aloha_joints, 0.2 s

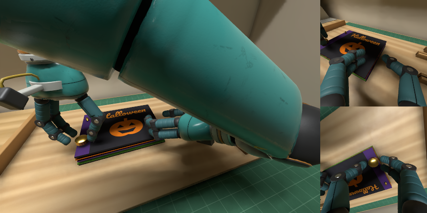R joints 101 21 -90 81 -86 74 -169, 439 64 61, -2 0 -100, 37 93 -1, 31, tips 0 -25 145, 12 23 146, -12 24 146. L joints 97 -16 -107 65 -139 108 46, 450 -114 55, 83 43 -37, 45 -89 -1, 38, tips 0 28 146, 12 -27 147, -12 -27 147. Torso joints 471. Base. Head -19 30. Camera 193 -29 246, 82 -28 -50, -32 -95 0
[1.697, -0.275, -1.876, 1.130, -2.422, 1.889, 0.798, 0.30, 0.000, 0.028, 0.146, 0.012, -0.027, 0.147, -0.012, -0.027, 0.147, 1.760, 0.371, -1.566, 1.410, -1.505, 1.292, -2.949, 0.24, 0.000, -0.025, 0.145, 0.012, 0.023, 0.146, -0.012, 0.024, 0.146, 0.471, 0.000, 0.000, 0.000, -0.324, 0.525]

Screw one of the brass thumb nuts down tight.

[1.693, -0.272, -1.877, 1.133, -2.423, 1.881, 0.806, 0.31, 0.000, 0.028, 0.146, 0.012, -0.027, 0.147, -0.012, -0.028, 0.148, 1.761, 0.372, -1.565, 1.412, -1.506, 1.290, -2.949, 0.24, 0.000, -0.024, 0.145, 0.012, 0.023, 0.146, -0.012, 0.024, 0.146, 0.470, 0.000, 0.000, 0.000, -0.324, 0.524]
